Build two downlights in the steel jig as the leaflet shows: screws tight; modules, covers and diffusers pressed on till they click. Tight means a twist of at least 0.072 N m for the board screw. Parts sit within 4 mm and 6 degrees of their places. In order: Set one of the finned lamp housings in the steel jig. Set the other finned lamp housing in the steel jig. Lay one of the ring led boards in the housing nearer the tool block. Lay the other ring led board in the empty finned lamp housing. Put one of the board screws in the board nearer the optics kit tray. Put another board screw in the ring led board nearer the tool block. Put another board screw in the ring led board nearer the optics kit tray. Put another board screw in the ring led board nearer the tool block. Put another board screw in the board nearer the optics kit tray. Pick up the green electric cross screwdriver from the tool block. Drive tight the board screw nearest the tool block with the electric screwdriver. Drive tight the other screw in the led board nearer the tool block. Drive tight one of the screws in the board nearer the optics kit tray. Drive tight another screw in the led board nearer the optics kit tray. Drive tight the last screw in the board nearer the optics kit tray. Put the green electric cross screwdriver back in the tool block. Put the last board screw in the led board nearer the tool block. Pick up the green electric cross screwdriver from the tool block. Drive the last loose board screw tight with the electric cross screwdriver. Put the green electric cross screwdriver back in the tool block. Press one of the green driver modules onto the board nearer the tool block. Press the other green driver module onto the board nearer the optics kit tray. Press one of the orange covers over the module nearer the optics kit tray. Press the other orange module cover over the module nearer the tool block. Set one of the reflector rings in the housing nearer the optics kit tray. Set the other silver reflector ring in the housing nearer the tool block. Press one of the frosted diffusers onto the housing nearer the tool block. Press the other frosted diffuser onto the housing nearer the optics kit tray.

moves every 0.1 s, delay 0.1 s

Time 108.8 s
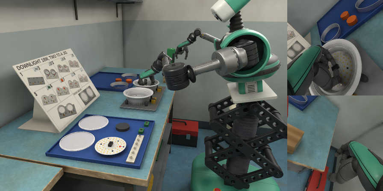C521 R572583668500600501408500540035t515513625i515581625m506543574r490540566l478539559e670563634 L502606555496600502596504473005t518468606i519442608m506455563r490457556l478458551e532560461

Lt500504500i499494500m500501504r500502504l501502502
Lt500501500m500502507r500501503l500501503
Li499496500m500501509r500502507l501502506
Lr500500504
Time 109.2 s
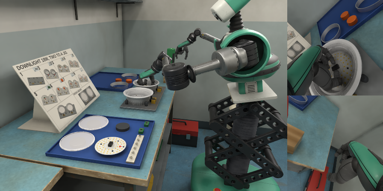C521 R572583668500600501408500540035t515513625i515581625m506543574r490540566l478539559e670563634 L502606555496600502596504473010t518472606i518437608m506457568r490458559l478459553e532560461

Lm500499504r500500504l500500503
Lm500500503r500500502l500500502
L500498500r500500502l500500502
hold
L500498500r500500502
